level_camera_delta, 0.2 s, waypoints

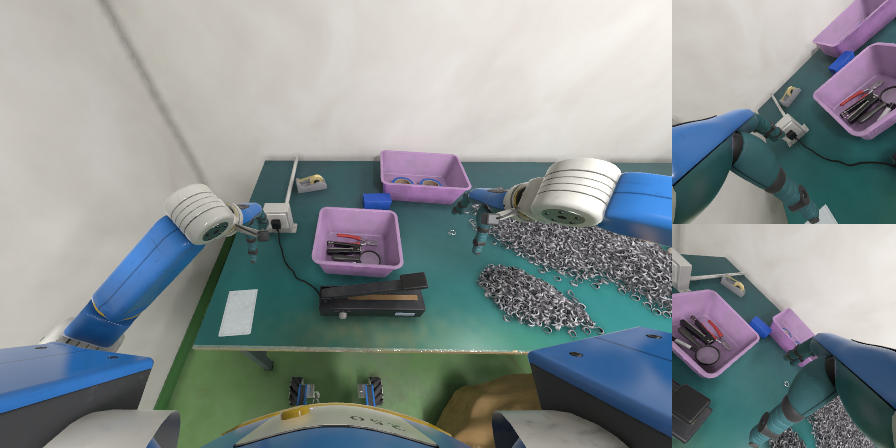R 299 393 331, -1 100 0, 0 0 100, 96, tips 15 -12 123, 21 104 125, 4 106 125. L -192 443 341, 0 100 0, 0 0 -100, 96, tips 16 12 123, 21 -101 126, 4 -106 126. Base. Head 0 49. Camera 755, 0 75 66, 100 0 0

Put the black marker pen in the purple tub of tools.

done
